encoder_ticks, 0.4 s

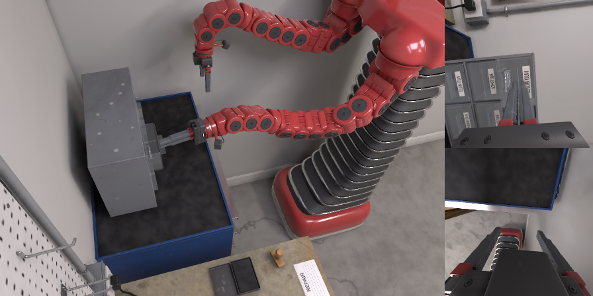R joints -18 37 8 2 -7 -40 0, 705 -112 183, 0 0 -100, 0 -100 0, 80. L joints 21 20 -17 14 -38 -11 -74, 920 216 261, 99 17 0, 0 0 100, 3. Torso joints 708. Camera 955 937 1158, -18 -58 -79, -96 27 3
1842,2471,2138,2074,1972,1594,2049,80,2287,2279,1851,2209,1615,1927,1211,3,708

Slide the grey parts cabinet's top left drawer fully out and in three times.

1847,2472,2135,2072,1974,1596,2051,80,2325,2212,1746,2286,1647,1896,904,0,708
